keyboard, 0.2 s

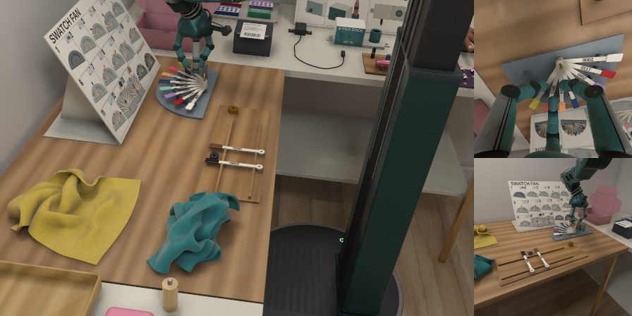R -74 688 1345, 0 100 0, -78 0 -63, 26, tips 0 -21 153, 18 10 153, -19 11 153. Base. Camera 766, 4 60 80, 100 -7 0

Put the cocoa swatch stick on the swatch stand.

> d13 r16 s33 q5 x2 thumb 0 1 1
